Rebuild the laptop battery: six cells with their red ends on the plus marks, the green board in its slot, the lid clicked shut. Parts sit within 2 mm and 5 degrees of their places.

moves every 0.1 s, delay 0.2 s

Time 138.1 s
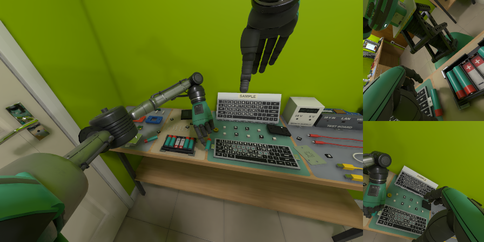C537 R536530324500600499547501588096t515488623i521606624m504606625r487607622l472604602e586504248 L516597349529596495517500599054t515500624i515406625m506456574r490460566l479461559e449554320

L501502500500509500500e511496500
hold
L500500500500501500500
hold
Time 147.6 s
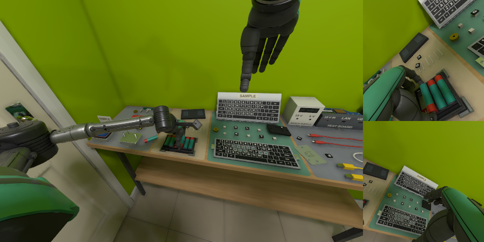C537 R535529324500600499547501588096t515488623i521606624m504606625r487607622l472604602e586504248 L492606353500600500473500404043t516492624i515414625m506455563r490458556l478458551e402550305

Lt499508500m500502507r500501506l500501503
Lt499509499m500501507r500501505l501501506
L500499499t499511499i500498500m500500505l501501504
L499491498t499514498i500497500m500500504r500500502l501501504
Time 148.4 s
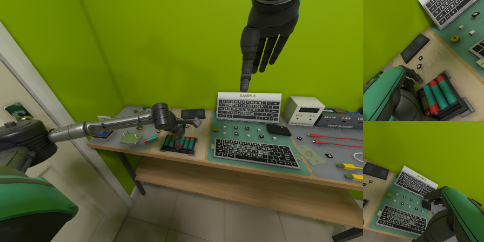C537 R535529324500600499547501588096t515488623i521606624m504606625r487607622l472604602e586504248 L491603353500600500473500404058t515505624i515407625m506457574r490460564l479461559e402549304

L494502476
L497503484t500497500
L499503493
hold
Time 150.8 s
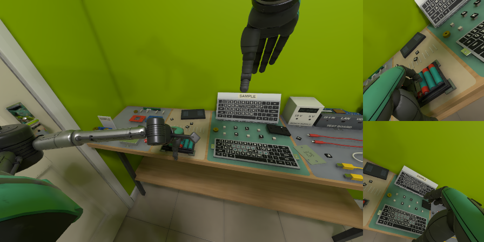C537 R536529324500600500547500588096t515488623i521606624m504606625r487607622l472604602e586504249 L489606342501600504472504404056t515500624i515403625m506457574r490460566l479461560e397549301

L493479504497509501500i501508501
L489471506498514501500i499501500
L482472510499517501500i498497499
L476478513499518500500
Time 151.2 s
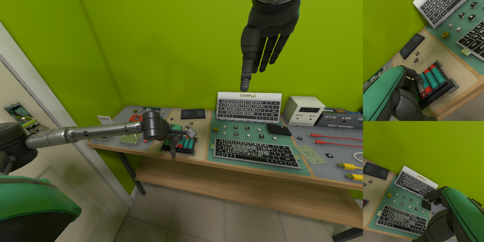C537 R536529324500600499547501588096t515488623i521606624m504606625r487607622l472604602e586504248 L487601342500600501466501406052t514500624i517409626m506457574r490460566l479461560e394546298

L471486516499518500500
L469492518499518500500i500499500
L469496519500518500500
L469499518500518500500
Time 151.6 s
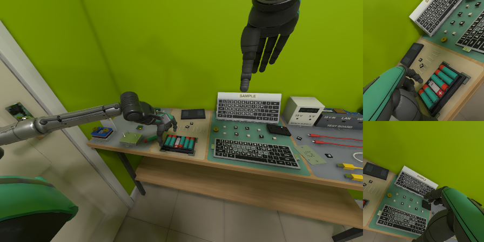C537 R536529324500600499547501588096t515488623i521606624m504606625r487607622l472604602e586504248 L478592348500600500443500418054t515500624i515407625m506457574r490460566l479461560e387539290

L469502518500518500500
L469505518500518500500
L472509517500518500500
L476513514500516500500
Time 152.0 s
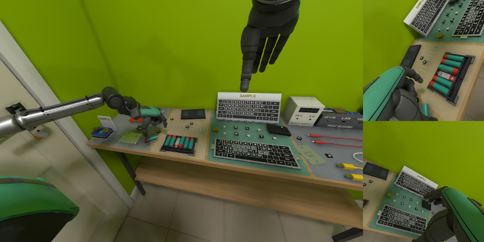C537 R536529324500600499547501588096t515488623i521606624m504606625r487607622l472604602e586504248 L464591356500600500424500436054t514500624i515406625m506457574r490460566l479461560e383535284

L485514508500512500500
L493512504500509500500
L497507501
hold
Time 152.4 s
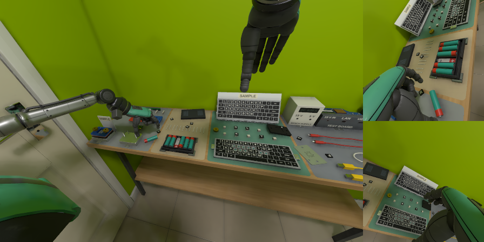C537 R536529324500600499547501588096t515488623i521606624m504606625r487607622l472604602e586504248 L454596363500600500411500454054t514500624i515406625m506457574r490460566l479461560e384536285

hold
hold
L501512501500501500500
L502523502500502500500
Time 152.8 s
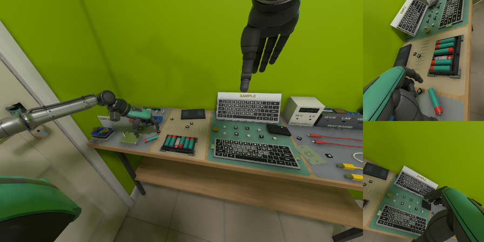C537 R536529324500600499547501588096t515488623i521606624m504606625r487607622l472604602e586504248 L454598363500600500409500458054t514500624i515406625m506457574r490460566l479461560e384537286

L502524501
L501517501t501496500i500504500
L500510500t501491500i500510500
L500504499t500487500i500513500
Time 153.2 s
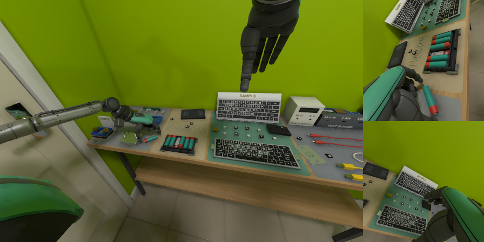C537 R536529324500600499547501588096t515488623i521606624m504606625r487607622l472604602e586504248 L454606363500600500409500459054t515500624i515406625m506457574r490460566l479461560e386539288

Lt500494500i500505500r500500499l500500499
L500500500t500491500i500509500m500500498r500500497l500500498
Lt501486499i501514499m500500497l501500497
L500498500t501486499m500500497r500500497
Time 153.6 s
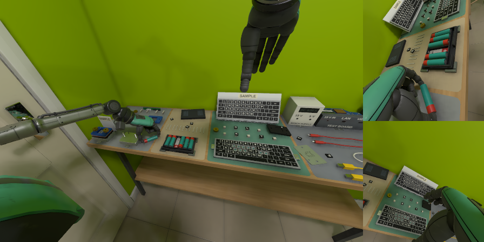C537 R536529324500600499547501588096t515488623i521606624m504606625r487607622l472604602e586504248 L454608364500600500409500459041t515492624i515415625m506457574r490460566l478461559e386539288

L501490500500498500500t501484499i501515499m500500497r500500497l501499497
L502481499500495500500m500500497r500500497
L505476498500490500500m500500497r500500497l500500498
L510473497500486500500m500500497r500500497l500500498
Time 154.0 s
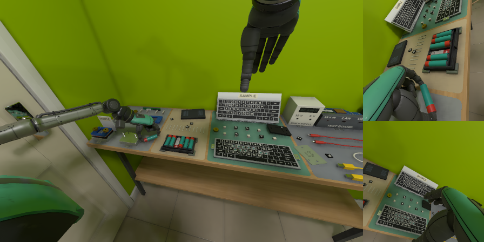C537 R536529324500600499547501588096t515488623i521606624m504606625r487607622l472604602e586504248 L455606364500600500410500457040t515491624i515416625m506457570r490460562l479460556e386539288

L516475496500483500500
L521479495500482500500m500500497r500499498l500499498
L526485494500482500500
L529490493500482500500
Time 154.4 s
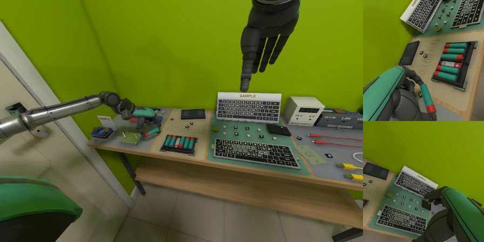C537 R536529324500600499547501588096t515488623i521606624m504606625r487607622l472604602e586504248 L460595362500600500421500439040t515491624i515416625m506457566r490460558l479460553e384536286

L530496492500481500500m500499498r499499499l500499498
L530499492500481500500
L531502493500482500500
L530504493500482500500m500499499r500499499e519511523
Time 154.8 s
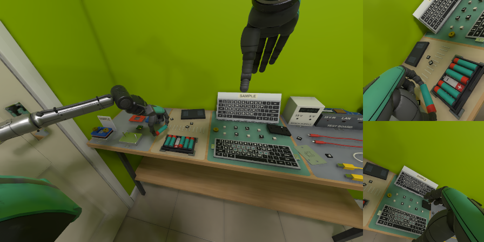C537 R536529324500600499547501588096t515488623i521606624m504606625r487607622l472604602e586504248 L472592359500600500440500420040t515491624i515416625m506456564r490459557l478459551e387538289

L527509494501482500500
L522512495501484500500
L514513496500487500500
L507511498500491500500
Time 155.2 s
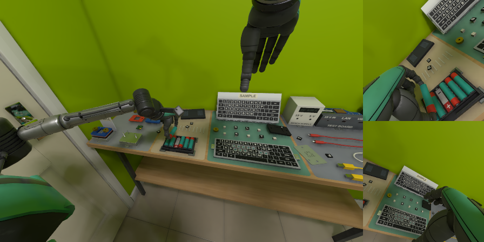C537 R536529324500600499547501588096t515488623i521606624m504606625r487607622l472604602e586504248 L484595356500600500463500407041t515491624i515416625m506455562r490458556l478458551e394543298

L502507499
hold
hold
L499506499
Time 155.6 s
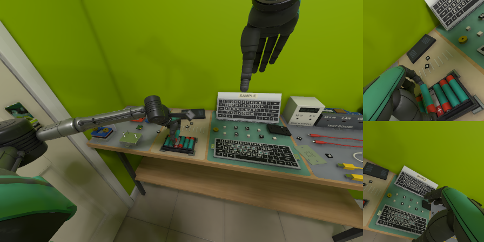C537 R536529324500600499547501588096t515488623i521606624m504606625r487607622l472604602e586504248 L487599355500600500473500404041t515491624i515416625m506455562r490458556l478458551e398547302

L499513499
L499514500501500500500
L500512500
L500509499
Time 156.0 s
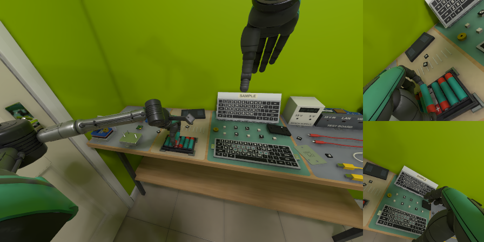C537 R536529324500600499547501588096t515488623i521606624m504606625r487607622l472604602e586504248 L486602355500600500473500404041t515491624i515416625m506455562r490458556l478458551e398548302

L500507499t500488499i501512499r500499500
L500504500t500496500i500504500
Lt500501500i500499500r500501500
Lt500501500i500498500r500501500
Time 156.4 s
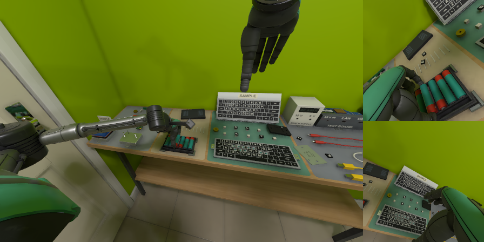C537 R536529324500600499547501588096t515488623i521606624m504606625r487607622l472604602e586504248 L486606355500600501473501404041t515491624i515416625m506455562r490457556l478458551e398549302

Lt500501500i500498500
Lt500502500i500498500
Lt500505500i500495500m500501502r500500501l500501501
Lm500501505r500502503l501503503
Lt500502500m500501506r500501506l500501504
Lm500500506l500501503
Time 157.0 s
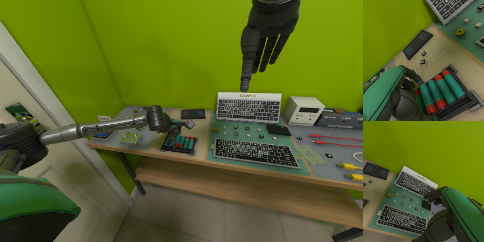C537 R536529324500600499547501588096t515488623i521606624m504606625r487607622l472604602e586504248 L486606355500600501473501404048t515496624i515411625m506455564r490458557l478459551e398549302

L500498499t500502500i500498500m500500506r500500503l500500505
L500491499t500503500i500497500m500500505r500500502
L500484498r500500502l501500504
L497487489499500500500r500500502
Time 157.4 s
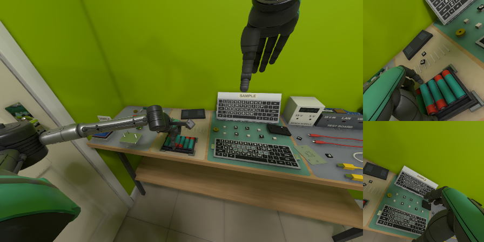C537 R536529324500600499547501588096t515488623i521606624m504606625r487607622l472604602e586504248 L486606355500600501473501404051t515498624i515408625m506456572r490460562l478461557e398549302

L494495478m500500501r500500502
L493500473r500500502
L494502475
L496503484
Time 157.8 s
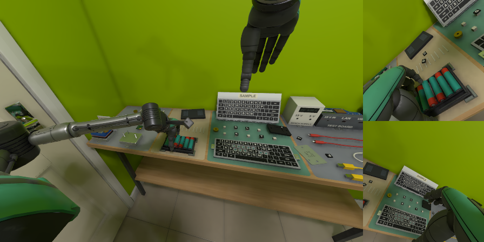C537 R536529324500600499547501588096t515488623i521606624m504606625r487607622l472604602e586504248 L485602348500600500473500404054t515500624i515406625m506456574r490460565l479461559e396547300

L498503493
hold
hold
hold
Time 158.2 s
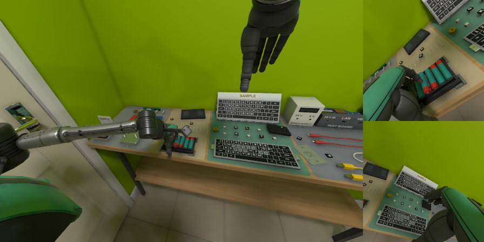C537 R536529324500600499547501588096t515488623i521606624m504606625r487607622l472604602e586504248 L483603343500600500473500404054t515500624i515406625m506456574r490460566l479461559e393545297

L500500500
L500503500
L500506500
L500506500
L500507500
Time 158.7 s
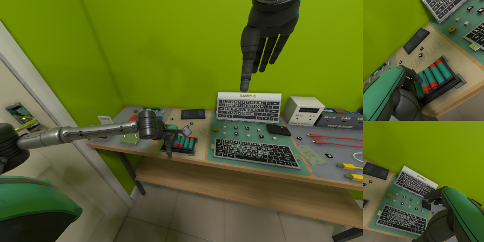C537 R536529324500600499547501588096t515488623i521606624m504606625r487607622l472604602e586504248 L483604343500600500473500404054t515500624i515406625m506456574r490460566l479461559e393546297

L500509500i501500500
L499510500
L499511500
L499512500i501500501
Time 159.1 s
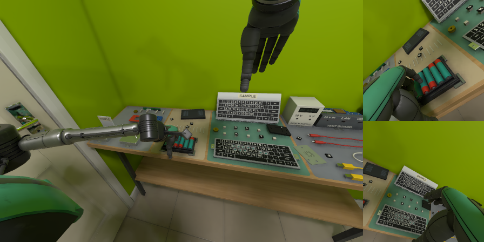C537 R536529324500600499547500588096t515488623i521606624m504606625r487607622l472604602e586504248 L484605343500600502473502404054t515500624i515407625m506456574r490460566l479461559e393546298

hold
hold
hold
Li502499500
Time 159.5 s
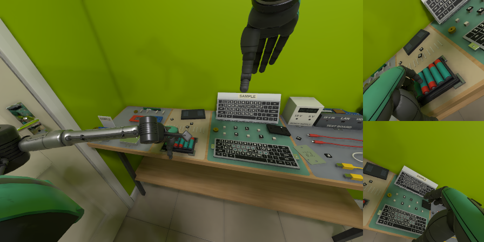C537 R536529324500600500547500588096t515488623i521606624m504606625r487607622l472604602e586504249 L484606344501600504473504404054t515500624i514407626m506456574r490460566l479461559e393546298

L498510500
L498502500
L499492501
L500478502
L501468500
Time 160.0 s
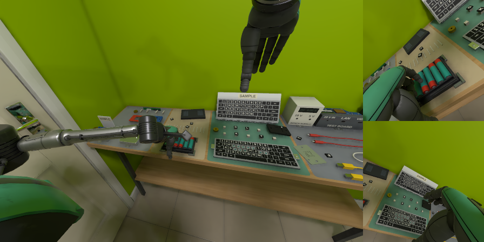C537 R536529324500600499547501588096t515488623i521606624m504606625r487607622l472604602e586504248 L483605343500600502473502404054t515500624i516405625m506456574r490460566l479461559e393546297

L501471499i499500500
L500480499
L500490500
hold
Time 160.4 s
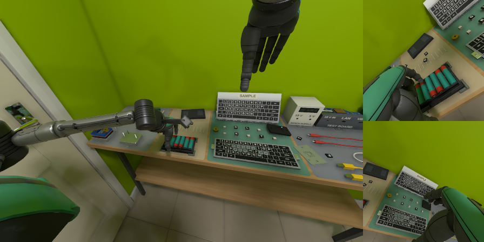C537 R536529324500600499547500588096t515488623i521606624m504606625r487607622l472604602e586504248 L484594343500600500473500404054t515500624i516406625m506456574r490460566l479461559e393544297

hold
hold
hold
Lt500502500i501499500m500500504
Lt500505500i504495500m499498521
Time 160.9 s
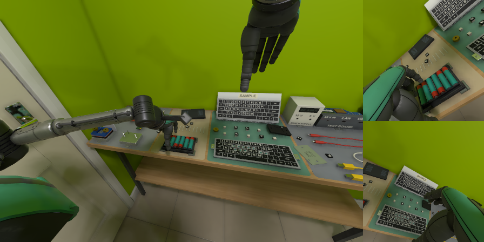C537 R536529324500600499547501588096t515488623i521606624m504606625r487607622l472604602e586504248 L483592343500600500473500404054t515500624i515406625m506456574r490460566l479461559e393544297

Lt500509500i506491500m498477542
Lt500510499i506494500m500445544
Li505494499m501447528
Lm502465509
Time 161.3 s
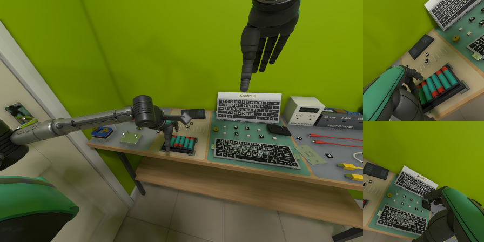C537 R536529324500600499547501588096t515488623i521606624m504606625r487607622l472604602e586504248 L484592343500600500473500404071t515507624i520398625m505445609r490460566l479461559e393544297

Lm501483500
hold
hold
L496498507501499500500t500493501i500503501m500502499
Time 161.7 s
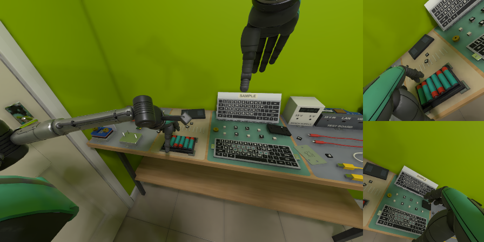C537 R536529324500600499547501588096t515488623i521606624m504606625r487607622l472604602e586504248 L484592343500600500473500404096t515512623i524394624m506396626r490460566l479461559e393544297

L492496515502499499500t500487501i500508501m500508499
L489497522503500499500t500485501i500511501m500511500
L487498526503500499500t500487500i500512500m500513500
L484498529504500499500t500487500i500510499m500513500
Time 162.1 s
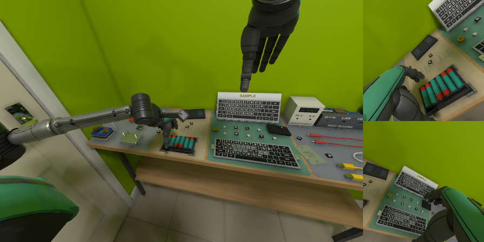C537 R536529324500600499547501588096t515488623i521606624m504606625r487607622l472604602e586504248 L481591348501600502473502404087t515502624i524401626m506400625r490460566l479461559e392543296

L482499532505500499500t500486500i500511500m500512500
L482500533505500499500t500484500i500512500m500512500
L482500534505499499500t500488500i500512500m500512500
L482499534505499499500t500491500i500512500m500512500
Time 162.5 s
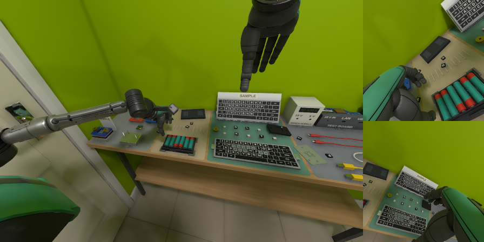C537 R536529324500600499547501588096t515488623i521606624m504606625r487607622l472604602e586504248 L475591361502600508473508404055t515486624i524415625m506415625r490460566l479461559e390542294

L482499534505500499500t500492500i500512500m500512500
L482499534505500498500t500491500i500512500m500512500
L482500534505500498500t500500499i500501500m500501500
L482500534505499499500t501494498i500503499m500503499r500500499l500500499
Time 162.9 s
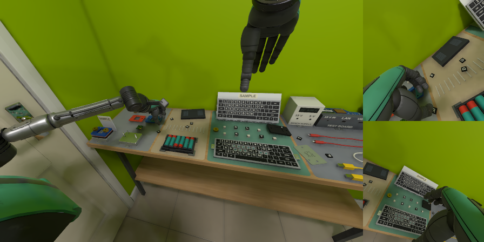C537 R536529324500600499547501588096t515488623i521606624m504606625r487607622l472604602e586504248 L467591376504599514474515405028t515473624i524431626m506431625r490460566l479461559e390542294

L483500534505499499500t500498500i500504500m500504500r499500500l500501500
L483499534505500499500t500497500i500504500m500503500r499500500l500501500
L482499534505500499500t500494499i499504499m500504499r500500498l500500498
L482500533505500499500t500500501i500502500m500502500r501500500l500499500e508502509
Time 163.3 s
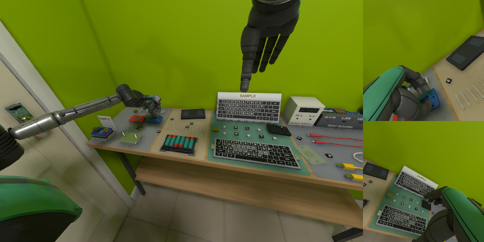C537 R536529324500600499547501588096t515488623i521606624m504606625r487607622l472604602e586504248 L460591392506598521475522406017t515468624i524436625m506436625r490460566l479461559e392543296

L482500533505499499500t500498500i500502500m500502500
L482499534506499499500t500503501i501500501m500500501
L483502534505500499500
L484504533505500499500
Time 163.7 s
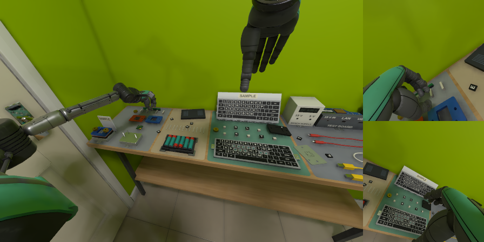C537 R536529324500600499547501588096t515488623i521606624m504606625r487607622l472604602e586504248 L453591407507596528476528407013t515466624i523439625m506439625r490460565l478461559e395545299

L485505532505500499500
L487507528505499499500
L490509524504499499500
L494510518503500499500
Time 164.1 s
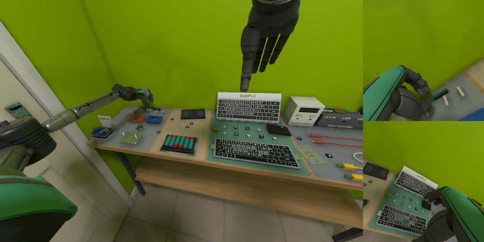C537 R536529324500600499547501588096t515488623i521606624m504606625r487607622l472604602e586504248 L446593421509594534476535409015t515468624i524438626m506438625r491460566l478460559e401548304

L497509512
L499505505
L500501501501500500500
hold
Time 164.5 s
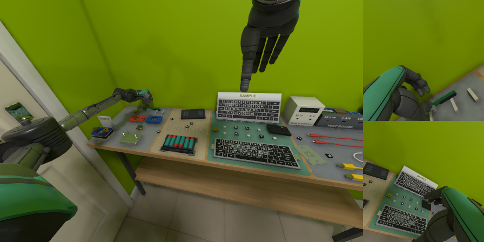C537 R536529324500600499547501588096t515488623i521606624m504606625r487607622l472604602e586504248 L444597428510592537477538411015t515468624i524438626m506438625r491460566l478460559e408551308

hold
L502507503498500501500
L504514507496501501500
L505519510496501501500
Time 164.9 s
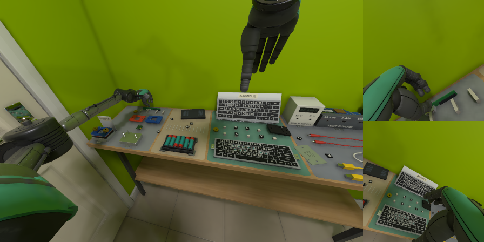C537 R536529324500600499547501588096t515488623i521606624m504606625r487607622l472604602e586504248 L444597429510592538477539411015t515468624i524438626m506438625r491460566l478460559e408552309

L504520510496501501500
L503517507
L502511504
L501510503
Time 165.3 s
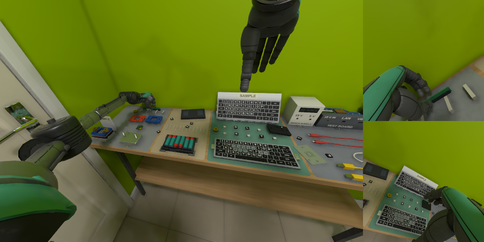C537 R536529324500600499547501588096t515488623i521606624m504606625r487607622l472604602e586504248 L446605432509594532475533409013t515468624i524438626m506441625r491460566l478460559e417555313

L502507503m500495501
Lt500495500i500506500m500503501
Lm500503501
Lt500495500i499507500m500504501
